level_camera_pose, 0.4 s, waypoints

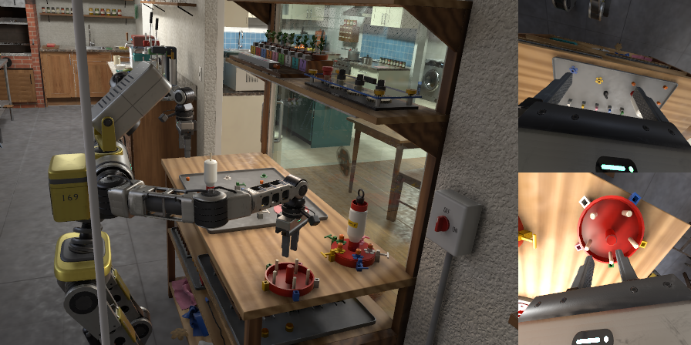R 129 691 1203, 0 100 0, -56 0 -83, 40. L -261 529 1648, 0 100 0, -33 0 94, 110. Base. Camera 796, 2 35 94, 100 -5 0
R532673551500600500444500417040 L435632662500600500467500594110 B500500500

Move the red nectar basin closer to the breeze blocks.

R533676545500600500435500424040
